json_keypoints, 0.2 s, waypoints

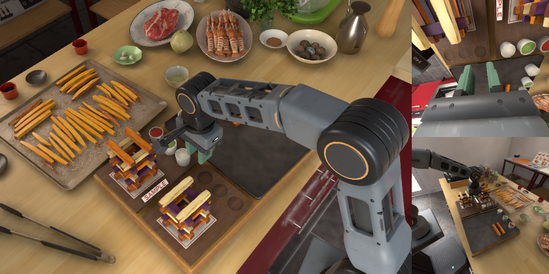R 489 -93 184, 0 1 -100, 97 -24 0, 26. Camera 196 384 930, 31 -54 -78, -87 -49 -1
{"arm": {"points": [488.5, -94.1, 304.3, 466.5, -87.0, 184.3, 511.6, -98.3, 184.4]}}

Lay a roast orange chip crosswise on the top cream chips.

{"arm": {"points": [489.0, -143.5, 289.8, 467.1, -137.2, 169.7, 512.2, -148.4, 169.9]}}
